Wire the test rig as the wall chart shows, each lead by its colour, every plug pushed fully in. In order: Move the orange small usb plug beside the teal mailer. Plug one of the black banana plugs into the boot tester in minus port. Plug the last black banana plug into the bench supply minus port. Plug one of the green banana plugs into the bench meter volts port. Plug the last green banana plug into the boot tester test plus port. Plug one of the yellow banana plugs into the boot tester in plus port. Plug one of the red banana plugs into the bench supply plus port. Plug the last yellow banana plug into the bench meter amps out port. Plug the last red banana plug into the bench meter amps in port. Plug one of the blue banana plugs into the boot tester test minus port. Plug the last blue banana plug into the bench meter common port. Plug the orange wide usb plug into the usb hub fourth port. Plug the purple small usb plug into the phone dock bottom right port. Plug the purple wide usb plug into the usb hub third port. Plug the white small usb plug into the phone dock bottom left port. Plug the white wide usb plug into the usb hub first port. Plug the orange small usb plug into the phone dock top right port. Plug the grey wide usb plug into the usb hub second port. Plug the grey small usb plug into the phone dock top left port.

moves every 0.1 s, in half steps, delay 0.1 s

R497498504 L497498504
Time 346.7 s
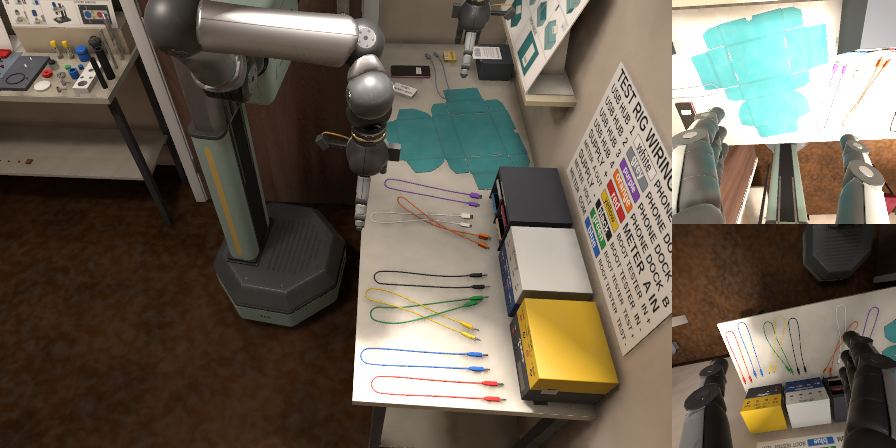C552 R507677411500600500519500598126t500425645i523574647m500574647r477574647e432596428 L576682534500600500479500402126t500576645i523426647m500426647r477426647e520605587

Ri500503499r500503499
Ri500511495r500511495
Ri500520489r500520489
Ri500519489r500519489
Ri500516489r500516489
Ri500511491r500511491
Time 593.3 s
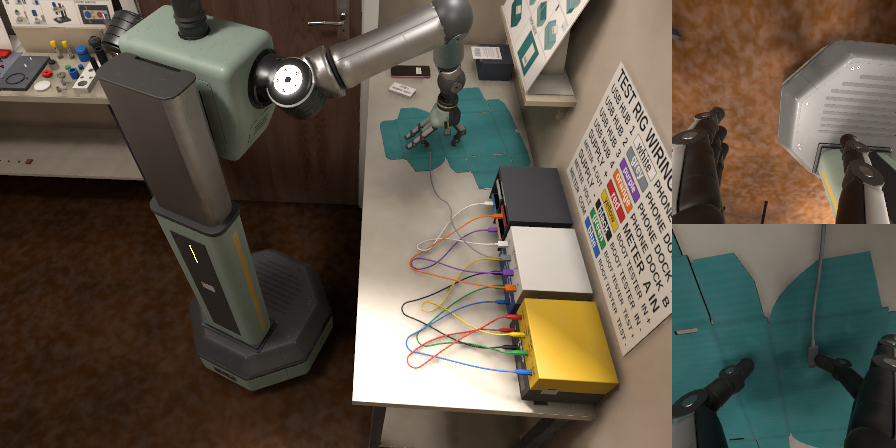C552 R572761538501600500400501499067t500457641i523601630m500542642r477601630e551632490 L365855533500600500589500455126t500576645i523426647m500426647r477426647e332724575

R493468495503500501500t500504495i500501499m500495495
R483460486506500506500t500508491m500492491
R474458478509500511500t500510489m500490489
R465462469511502512500t500510492m500491493
R464470467511502512500i500502498m500490496
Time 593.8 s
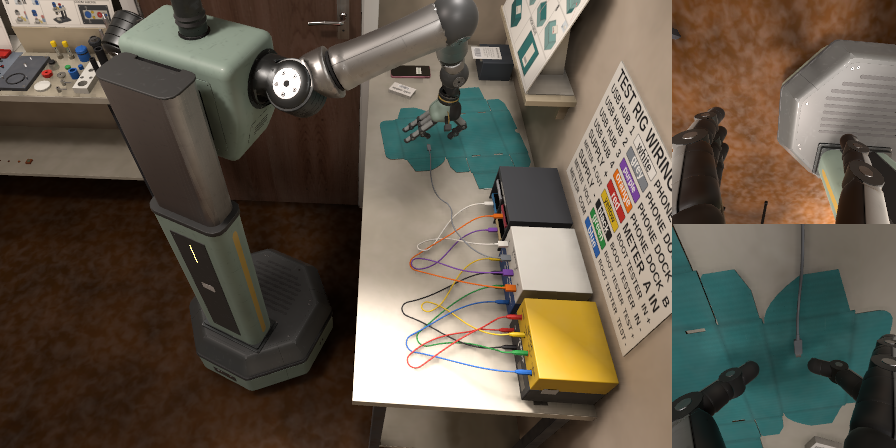C552 R567751534494600507400494499045t500467631i523601631m500530632r477601630e551627476 L365855533500600500589500455126t500576645i523426647m500426647r477426647e332724575

R469478473511500512500m500490499
R480486484507500508500t500503500m500489500
R489494492502500504500t500503500m500495500
Rt500504501m500495500
Rt500505501m500496500
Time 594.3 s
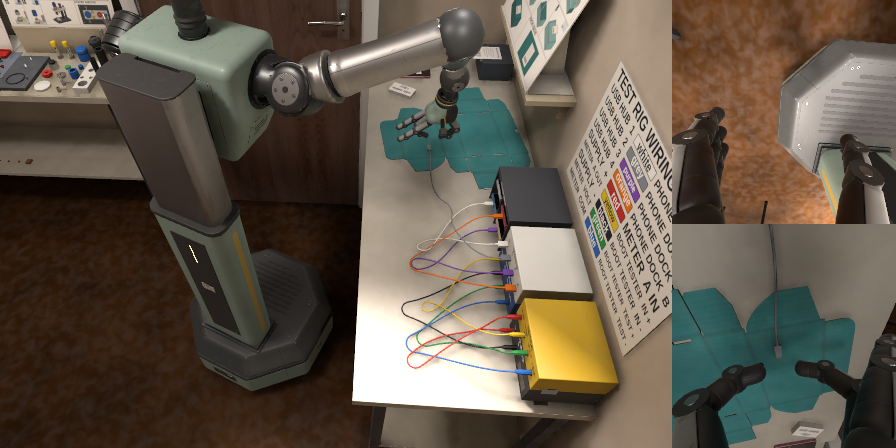C552 R562748530489599512401489499027t500473628i523600631m500518631r477601630e551628466 L365855533500600500589500455126t500576645i523426647m500426647r477426647e332724575

Rt500506501
Rt500505500
Rt500505500
Rt500504500
Rt500504500
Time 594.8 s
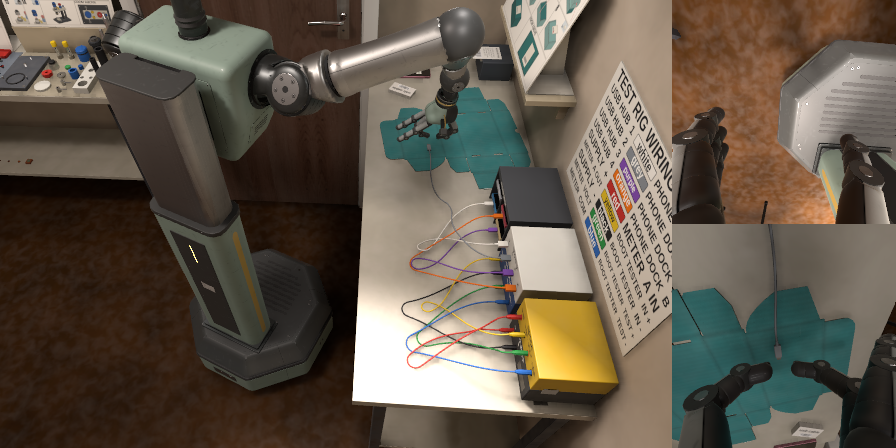C552 R562748530488599512401489499017t500480629i523600631m500515631r477601630e551628466 L365855533500600500589500455126t500576645i523426647m500426647r477426647e332724575

R500506500t500501499i500502498m500497499r500501499
R500524500t500502498i500499500m500494497r500499501
R499540503t500500499i500502498m500500499r500501499
R501552506503498501500t500502500m500502501r500502498
R502552504i500503498
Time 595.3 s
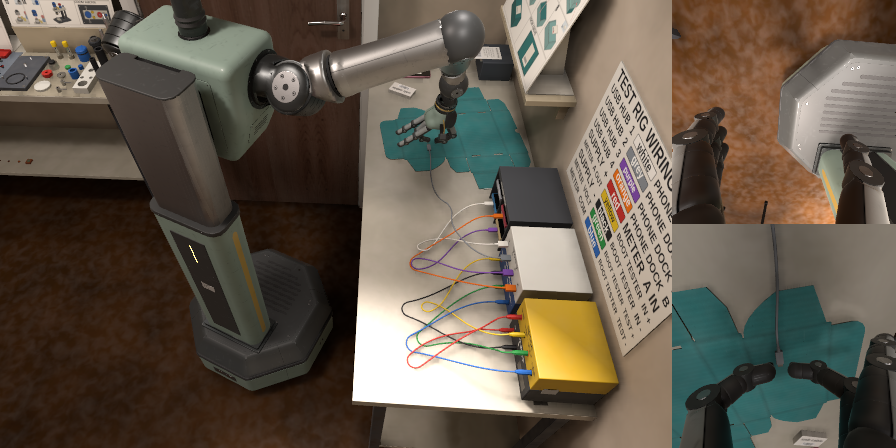C552 R563756531488599512401488498013t500482628i523598633m500513629r477601631e553632470 L365855533500600500589500455126t500576645i523426647m500426647r477426647e332724575

R501542502i500503498r500503497
R498532501i500504496
R497524504
R497516504i500503497
Ri500503498
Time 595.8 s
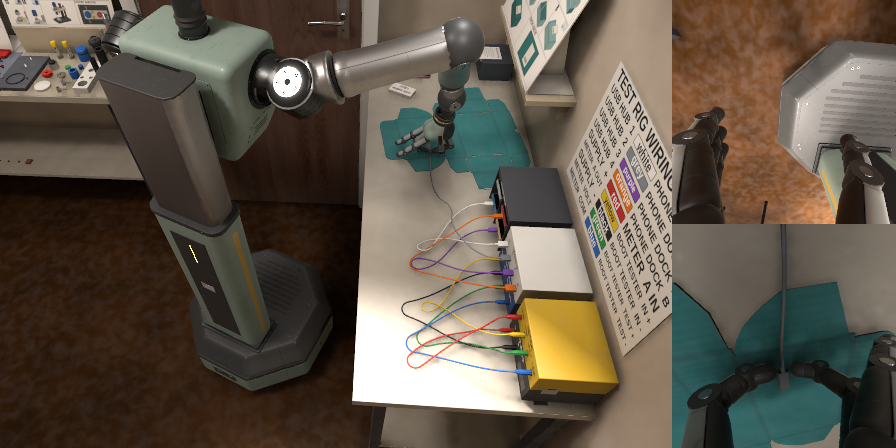C552 R563766533488598513401488498012t500484628i523599632m500514630r477601631e555638475 L365855533500600500589500455126t500576645i523426647m500426647r477426647e332724575

Rt500499501
R497500499t500499502i500503497
hold
Rt500502501i500501499m500497500r500502498
Rt500504501m500495500
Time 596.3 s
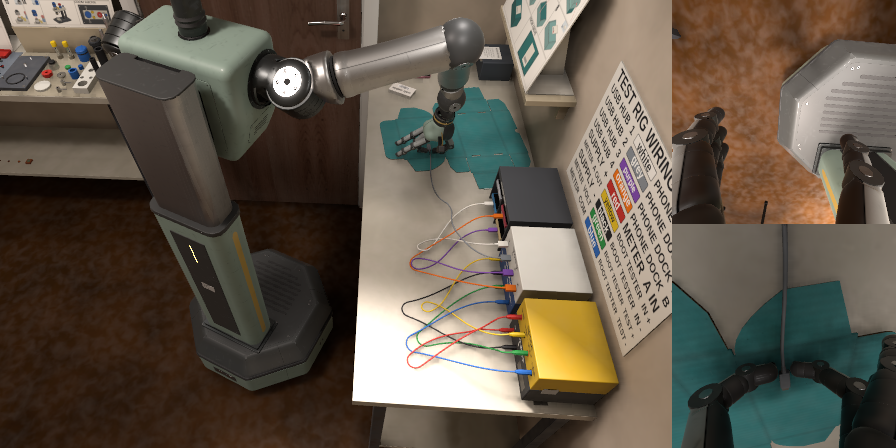C552 R563766533488598513401488498011t500485628i523603629m500514630r477600631e555638475 L365855533500600500589500455126t500576645i523426647m500426647r477426647e332724575

R498500501
R497500499t500503501m500495500
Rt500503501m500495500
Rt500503501m500495500
Rt500503501
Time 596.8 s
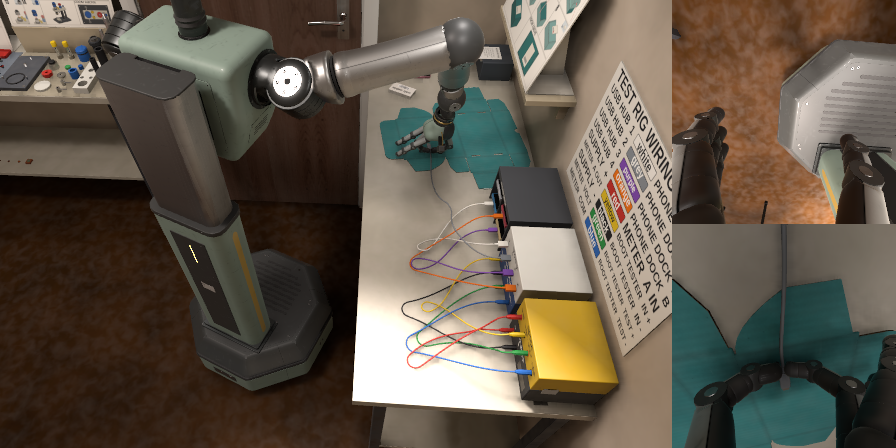C552 R563766533488598513401488498000t500490628i523603629m500507631r477600632e555638475 L365855533500600500589500455126t500576645i523426647m500426647r477426647e332724575

Rt500500499m500497499
Rt500502498i500496503m500494496r500501499
Rt500504497i500494505m500491494r500497502
Rt500505498i500494505r500494505
Ri500494505m500491495r500494505
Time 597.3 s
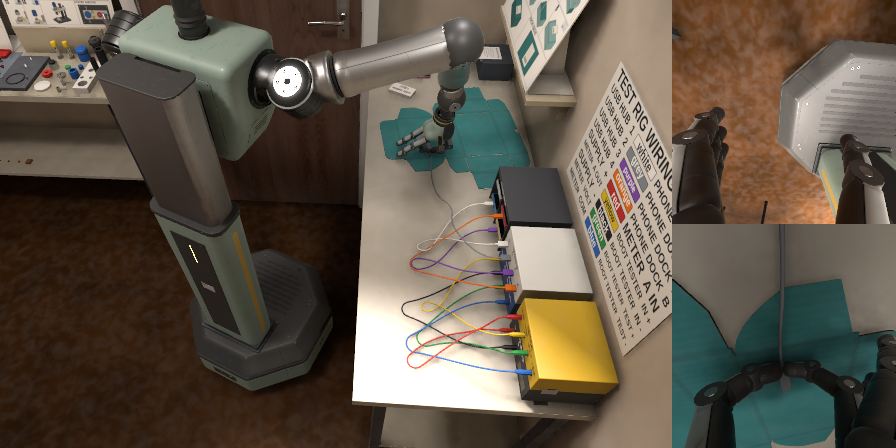C552 R563766533488598513401488498000t500489628i523598633m500506631r477595636e555638475 L365855533500600500589500455126t500576645i523426647m500426647r477426647e332724575

R497500499i500494505r500496503
Ri500493505r500497502
Ri500493504r500497502
Ri500493504
Ri500493504r500498501
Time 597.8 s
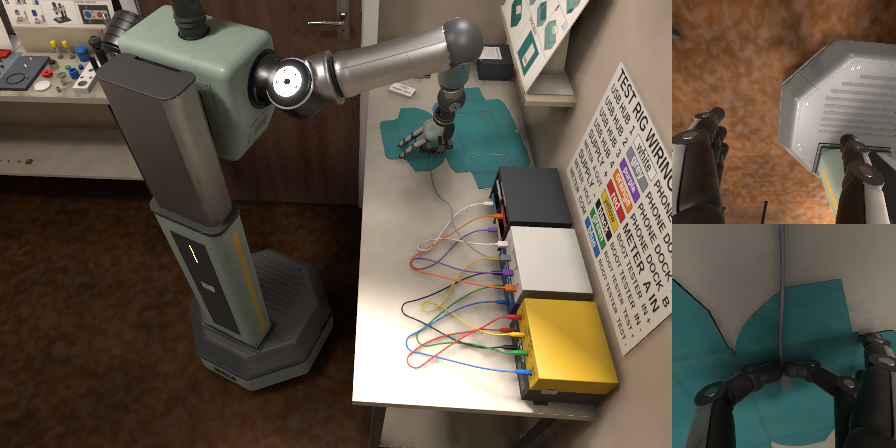C552 R563766533488598513401488498000t500490628i523588640m500506631r477590640e555638475 L365855533500600500589500455126t500576645i523426647m500426647r477426647e332724575

hold
Ri500493504r500497501
R499490498i500493504r500496502
R499472498r500495503
R496458497499504498500t500504498i500495503m500492495r500494503
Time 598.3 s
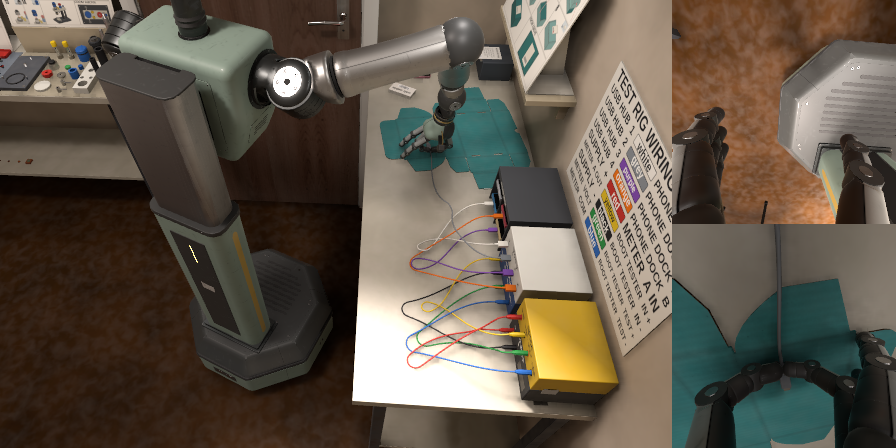C552 R563763533488598513401488498000t500490629i523582643m500506631r477584642e554636474 L365855533500600500589500455126t500576645i523426647m500426647r477426647e332724575

R496456497499510498500t500503499i500498501m500494497r500497502
R497454495498524501500t500502499i500502499m500495497r500500499
R497450495496542502500i500504497r500504498
R497442495496554500500i500506497r500505497
R496432493494560501500t500503499
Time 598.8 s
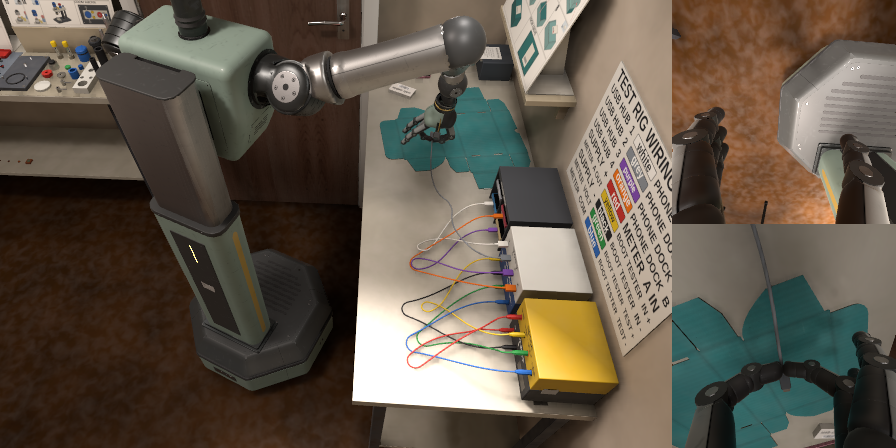C552 R563750532492599514405488528000t500490629i523584642m500506631r477585642e552631464 L365855533500600500589500455126t500576645i523426647m500426647r477426647e332724575

R497432486494562501500t500504498i500501499m500494496r500500499
R502438474494562501500i500498501m500493496r500497501
R508448457494564501500i500497501m500492495r500495503
R512462439494562501500t500505497i500495502m500491494r500495503e487506434
R516478421496556502500i500495502e477490437
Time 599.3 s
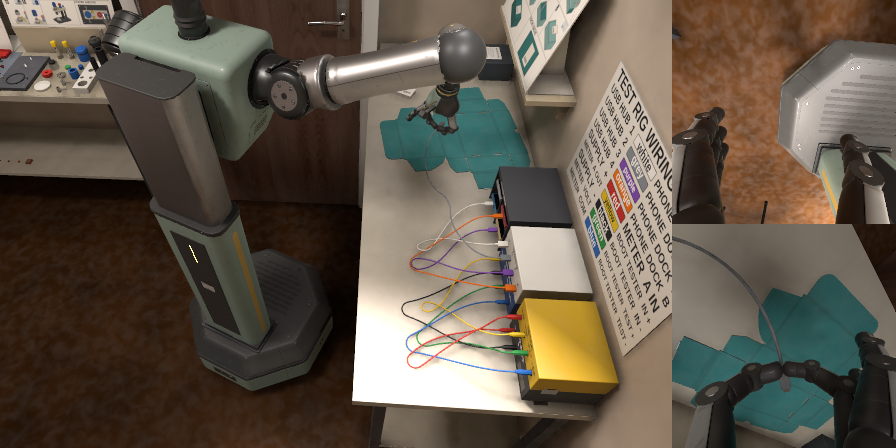C552 R565734522498599512438490578000t500490629i523582643m500506631r477581643e549631448 L365855533500600500589500455126t500576645i523426647m500426647r477426647e332724575

R520492404497552504500i500496502r500497501e466470443
R524496395496548502500r500498501e461464446
R527498387495548503500t500504498m500493496
R528500382496550505500t500502499i500502499m500495497r500503499
R521510385497548504500i500505497r500506497
